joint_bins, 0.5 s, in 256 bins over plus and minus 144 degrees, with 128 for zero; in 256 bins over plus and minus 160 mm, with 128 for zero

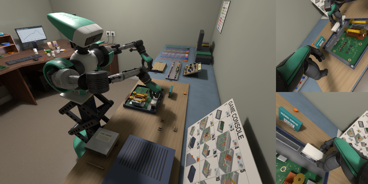R joints 111 14 -105 95 61 -73 88, 547 57 83, 1 -1 -100, 100 1 1, 29, tips 15 25 124, 24 69 125, 6 69 125, -10 42 56, -22 42 51. L joints 145 107 -118 134 88 -72 5, 399 321 163, 1 0 -100, -91 42 0, 32, tips 15 -23 124, 24 -70 125, 6 -70 125, -10 -40 66, -21 -39 60. Torso joints 205. Base. Camera 698 -702 644, -29 78 -55, 94 34 -1

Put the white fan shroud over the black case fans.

128 128 128 128 128 128 128 37 128 125 129 128 130 128 128 130 128 128 128 128 128 128 128 128 128 128 128 128 128 128 82 128 127 128 128 129 128 128 128 128 128 128 128 128 128 128 128 128 128 128
